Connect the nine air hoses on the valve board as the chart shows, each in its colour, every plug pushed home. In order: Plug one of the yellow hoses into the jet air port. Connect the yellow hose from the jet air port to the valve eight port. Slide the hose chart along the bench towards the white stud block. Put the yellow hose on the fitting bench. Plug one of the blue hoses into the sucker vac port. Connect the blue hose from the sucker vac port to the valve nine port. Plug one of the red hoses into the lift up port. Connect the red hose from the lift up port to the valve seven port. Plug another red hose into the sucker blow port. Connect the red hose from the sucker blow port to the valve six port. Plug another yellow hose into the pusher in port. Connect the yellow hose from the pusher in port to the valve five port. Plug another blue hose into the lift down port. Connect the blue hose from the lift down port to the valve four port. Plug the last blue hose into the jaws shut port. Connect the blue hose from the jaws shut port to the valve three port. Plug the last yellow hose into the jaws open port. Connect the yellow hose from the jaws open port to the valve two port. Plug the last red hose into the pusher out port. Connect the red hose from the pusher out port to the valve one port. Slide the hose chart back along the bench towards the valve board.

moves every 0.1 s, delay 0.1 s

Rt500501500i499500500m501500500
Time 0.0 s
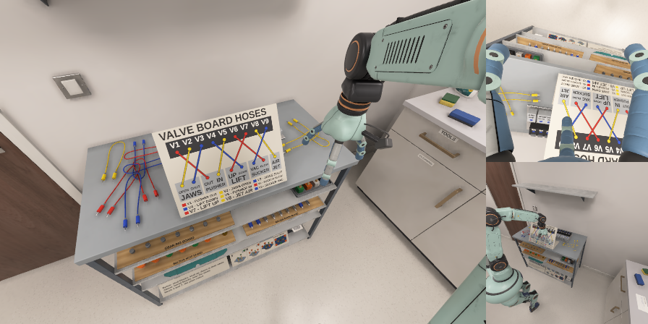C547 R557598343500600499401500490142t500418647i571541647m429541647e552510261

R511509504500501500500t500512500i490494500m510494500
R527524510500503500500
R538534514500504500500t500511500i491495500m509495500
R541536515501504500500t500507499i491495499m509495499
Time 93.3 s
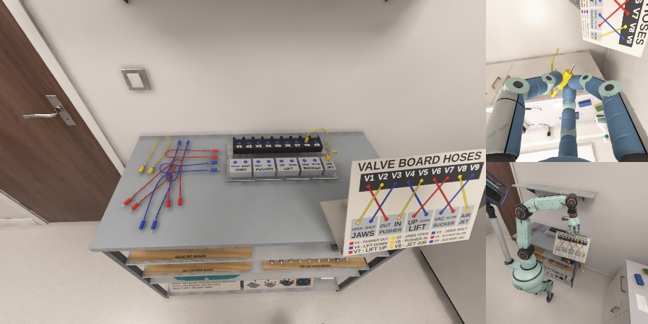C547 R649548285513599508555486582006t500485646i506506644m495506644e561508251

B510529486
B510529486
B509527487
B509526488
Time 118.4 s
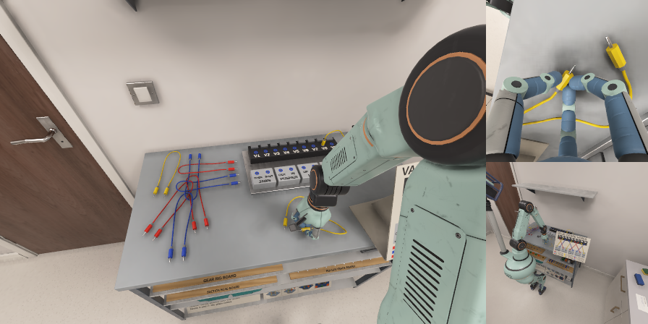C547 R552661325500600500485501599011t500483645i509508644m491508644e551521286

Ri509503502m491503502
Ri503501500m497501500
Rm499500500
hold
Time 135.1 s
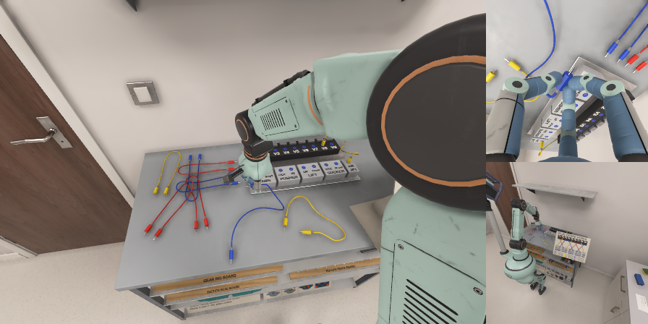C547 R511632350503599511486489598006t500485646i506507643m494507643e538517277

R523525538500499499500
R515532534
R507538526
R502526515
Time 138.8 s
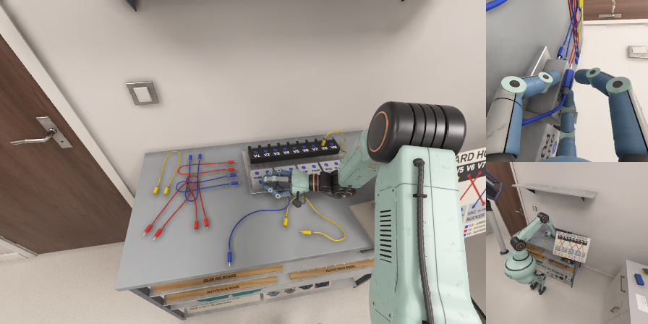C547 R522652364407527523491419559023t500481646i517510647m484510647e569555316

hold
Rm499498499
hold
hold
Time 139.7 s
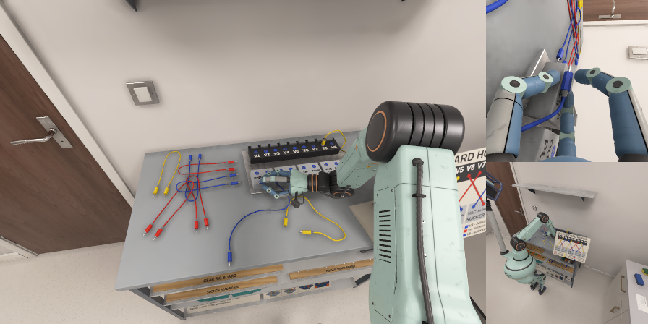C547 R521652364407527523491419559022t500482647i517510647m484510646e568555316

Rt500505500i495497500m504497500
Rt500503500i495497500m504497500
Rt500501499i498499499m501498499
Rt500507497i492495496m508495496
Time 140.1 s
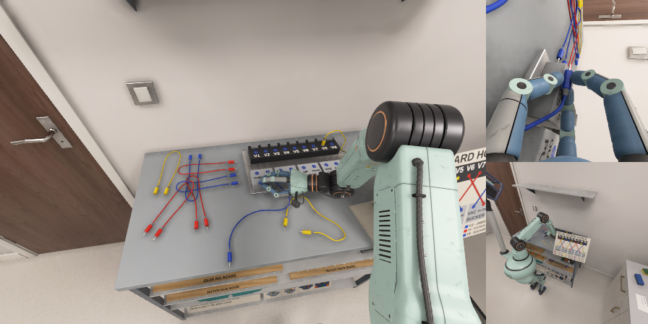C547 R521652364407527523491420559012t500487647i512507648m487508647e568555316

Rt500510495i488493493m511493493
Rt500510496m511493494
hold
hold
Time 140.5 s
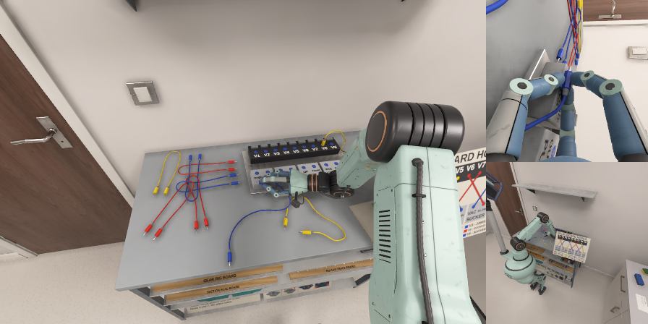C547 R521652364407527523491420559010t500488647i511507647m489507646e568555316

Rt500509496
R503489499499497495500i488492493m511493494
R508468497496492487500t500510495
R520460498493489480500i487492493m512492494
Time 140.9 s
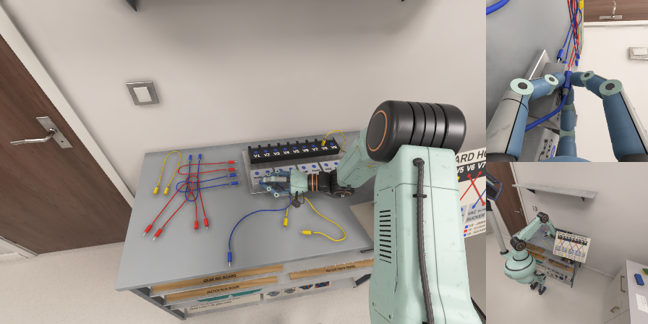C547 R521650364407530521488420559009t500488647i510507647m489507646e568553315

R535470502493488474500t500512495i486491492m513492493
R546483508495489470500t500512494i485491491m514492492
R550492511497490468500
R550496511501492467500
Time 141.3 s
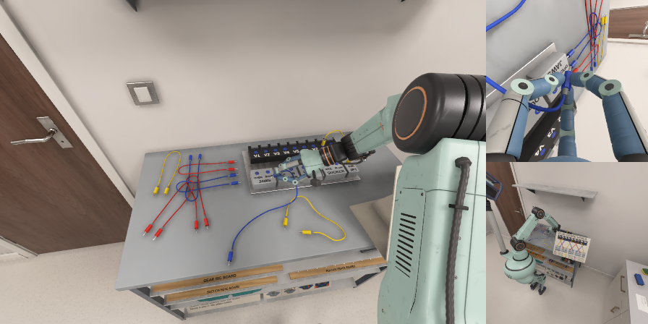C547 R535638364421561503453436561009t500488647i510507647m489507646e567537304

R550498511504494467500
R550498511508495468500
R549498512511496469500
R547498516515496469500
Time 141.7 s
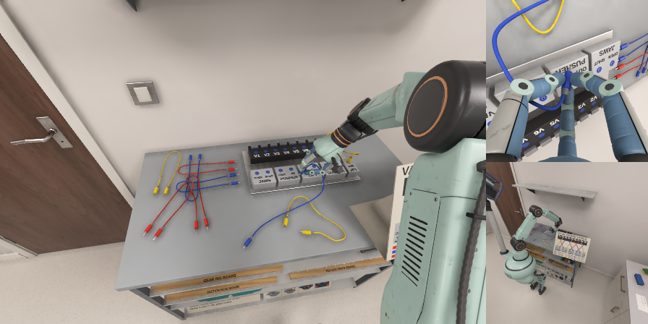C547 R558638368457590501423463552009t500488647i510507647m489507646e565532299

R543499524518496471500
R536505530520496473500
R531514534522495475500
R520515528519496482500
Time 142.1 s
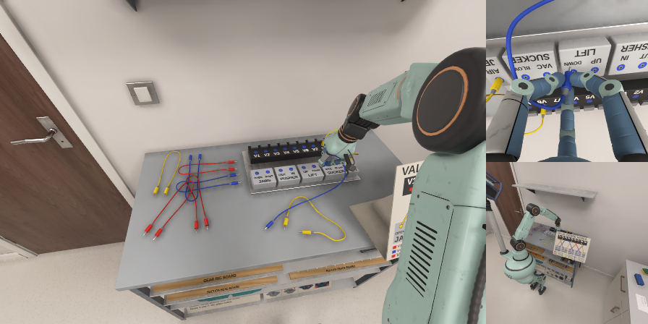C547 R577639378496597523410487541009t500488647i510507647m489507646e562528295

R508508515510498491500
hold
R500500500501500499500
hold
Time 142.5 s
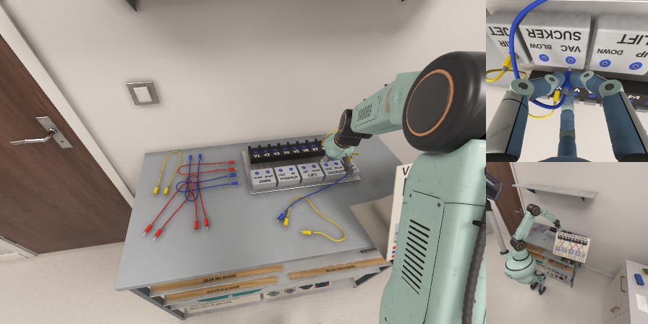C547 R583643386510592539407495536009t500488647i510507647m489507646e561529296

hold
hold
R501504500497500500500
R501507501494500500500
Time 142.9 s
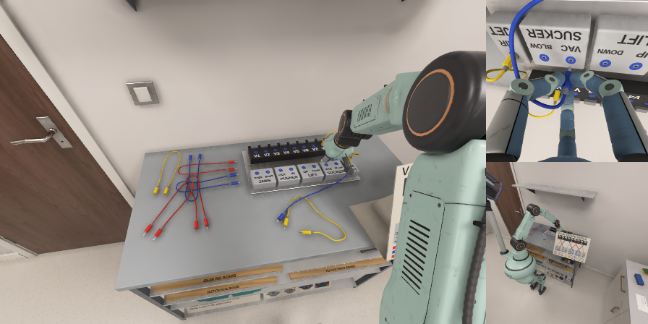C547 R583643386510591539407495536009t500488647i510507647m489507646e561529296

R501507501495500500500
R500504501
R500503500
R500504500
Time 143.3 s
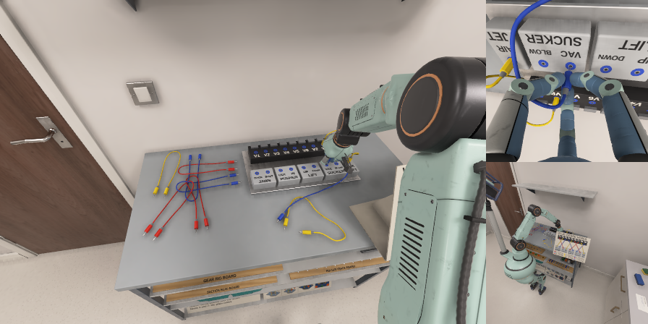C547 R583645386510594534407497536009t500488647i510507647m489507646e562532299

R500504500
R500504500
hold
R500503500
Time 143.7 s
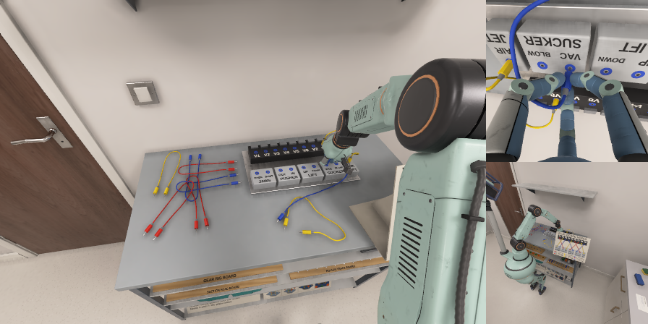C547 R583646386510593534407497536008t500489647i510507647m489507646e562532300

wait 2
Rt500514493i483489489m516490490
Rt500521488i475484481m525485482
R500505500t500523486i472482478m527483479
R500508500t500523485i472482477
R500510500m527484479
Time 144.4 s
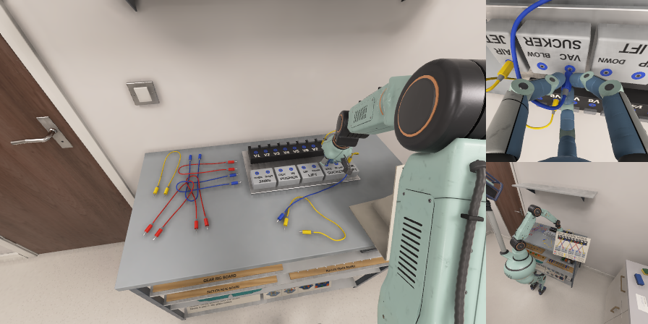C547 R583647386510593534407497536007t500489647i509507646m490507646e562532300

R500510500
R500512501
R501513501498500500500
R501512502494500501500
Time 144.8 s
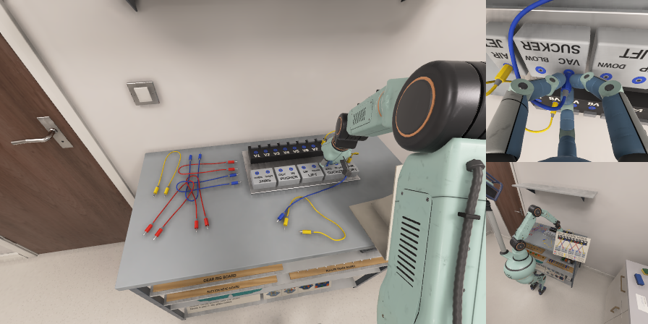C547 R583649387510593534407497536007t500490646i508508646m489507646e562533301

R501508502490500503500
R501505502
R500502501497500501500
hold
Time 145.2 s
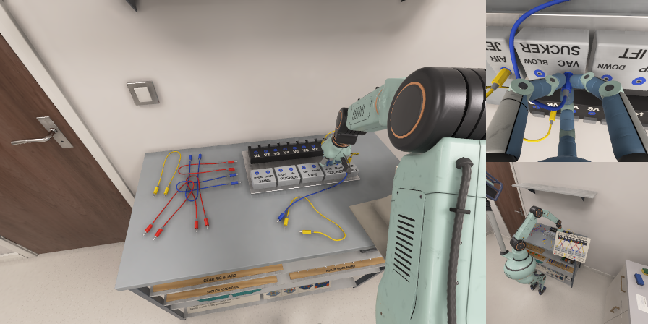C547 R583649386508596526407498536007t500490646i508508646m490507646e563536303

R500502500
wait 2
Rt500519489i477484482m524486483
R500501501t500503496i493493493m508495493
Rt500484500i513504499m489506499
R500499500t500478501i520509501m482510501
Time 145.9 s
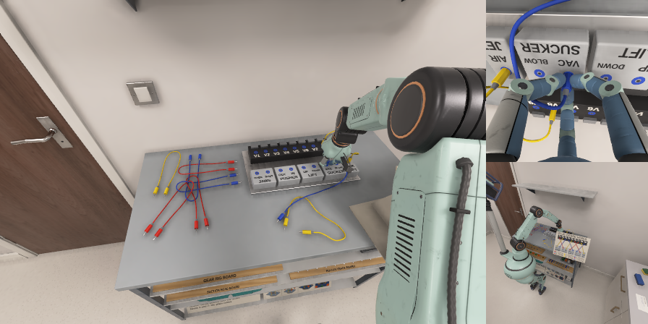C547 R583649386508596525407498536007t500489646i509508646m489506646e563536303

R501494500t500477501i522510501m480512502
R501489499t500486501i514508502m487508502
R500483499t500493500i505503500m495503500
R500476500499499500500t500497500
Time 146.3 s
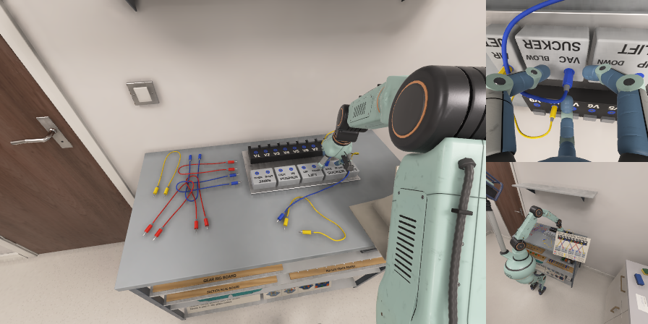C547 R583647386508597525407498536051t500466646i528516646m472517646e563535302

R500470500498495499500m501499500
R500468500496489498500
R500474500493480497500t500501500
R500482501491473496500
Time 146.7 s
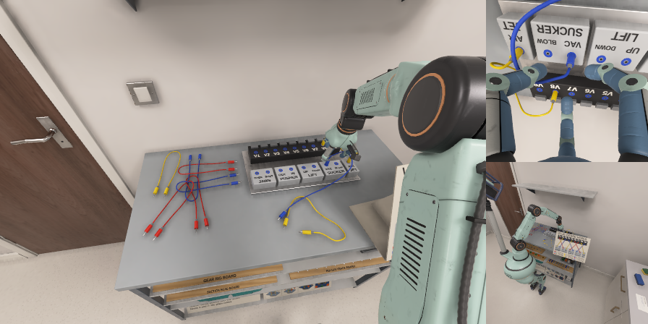C547 R583635386507597523404501528053t500463646i529517646m471517646e562531298

R501487502491470497500t500502501
R501487501491469498500t500502501
R500487500491469498500t500502500
R500487501492469499500t500502500
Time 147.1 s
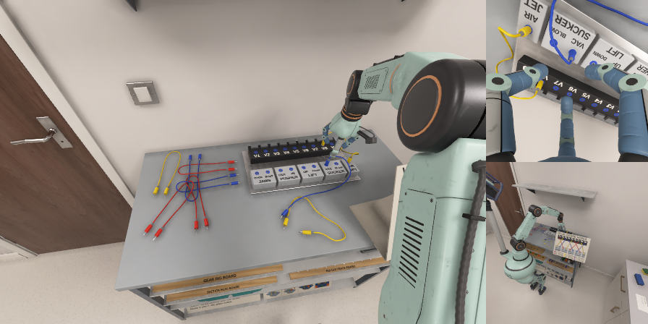C547 R583628386504599512401506485052t500465647i529517646m472516646e563533300

R500488501492469500500
R500489501493470501500
R500493500496482501500
R500498500498494501500
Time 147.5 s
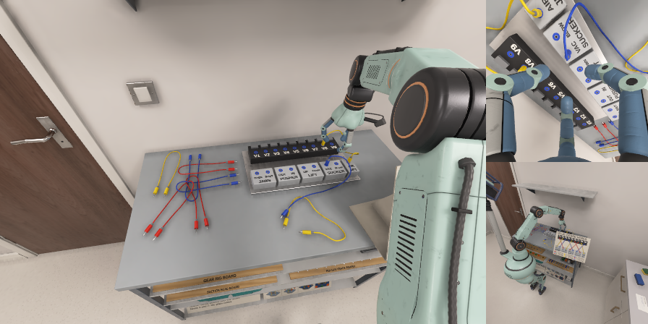C547 R583622386501600502419502442050t500467647i529517646m472516646e564536303

hold
hold
R484502484500510499500t500507500i495497500m505497500
R468504468500519499500t500502500i499499500m502499500
